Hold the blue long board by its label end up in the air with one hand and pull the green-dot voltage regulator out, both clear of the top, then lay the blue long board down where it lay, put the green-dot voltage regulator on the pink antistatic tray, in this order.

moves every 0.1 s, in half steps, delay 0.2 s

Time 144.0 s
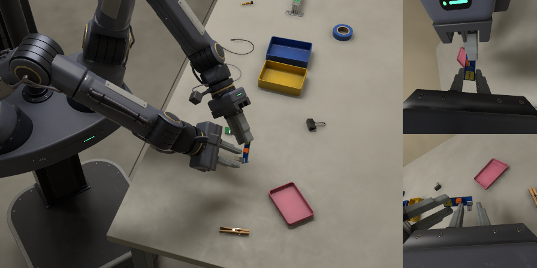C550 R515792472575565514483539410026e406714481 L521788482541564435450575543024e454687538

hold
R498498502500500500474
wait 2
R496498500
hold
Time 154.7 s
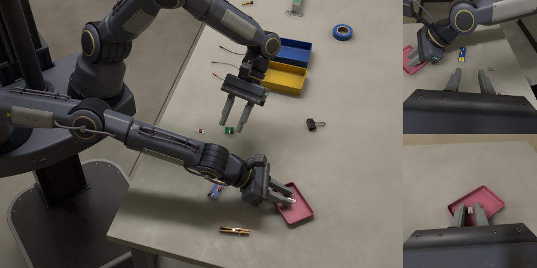C550 R548814457583554488486500401021e425766486 L511792497462566435414500551037e475700528

R460446508
R456438508
R454434508
R456438508
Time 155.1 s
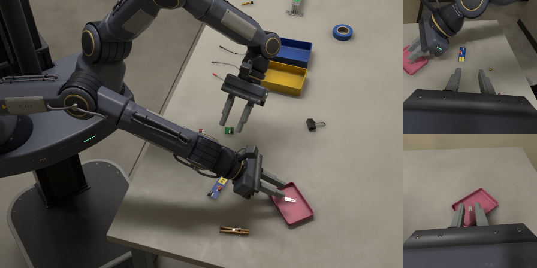C550 R541803458584553488486500401021e422742487 L510792497462566435414500551037e475700528

R462446508
R474464504
R486484500
hold
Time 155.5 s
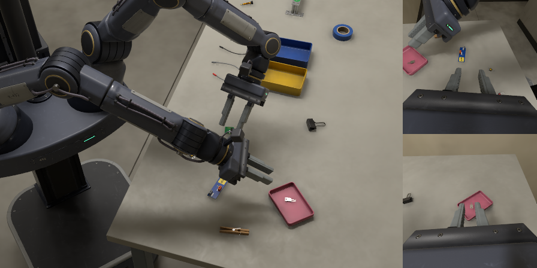C550 R533792460584554488486500401021e416728487 L510792497462566435414500551037e475701528

hold
hold
hold
hold
